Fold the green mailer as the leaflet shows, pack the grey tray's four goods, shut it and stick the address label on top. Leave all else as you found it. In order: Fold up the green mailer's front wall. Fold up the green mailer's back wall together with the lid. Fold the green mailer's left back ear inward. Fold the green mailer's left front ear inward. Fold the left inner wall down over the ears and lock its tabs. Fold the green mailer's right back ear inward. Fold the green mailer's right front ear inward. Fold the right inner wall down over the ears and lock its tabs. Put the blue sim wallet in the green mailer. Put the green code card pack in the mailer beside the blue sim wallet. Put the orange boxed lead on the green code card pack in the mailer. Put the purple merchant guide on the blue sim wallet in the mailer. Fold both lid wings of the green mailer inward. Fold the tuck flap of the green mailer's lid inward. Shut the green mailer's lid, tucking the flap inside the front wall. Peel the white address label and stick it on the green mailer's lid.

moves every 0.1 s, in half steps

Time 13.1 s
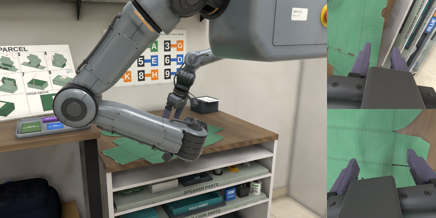C515 R507595557470594516556503582094e599505545 L517600480496564577546570445040e450537411

R518508403496498477500e463502489
R511506440498500485500
hold
R502500499
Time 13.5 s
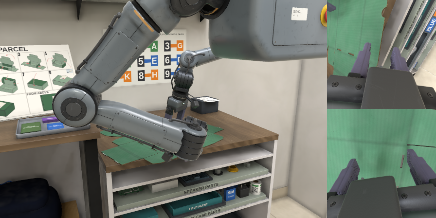C515 R509596547479596515557500582094e594506543 L517600480496564577546569445040e450537411

hold
R499504498 L498504501
R495520496 L489520509500498500500e499498491
R496536493497498499500 L481534519e497496483
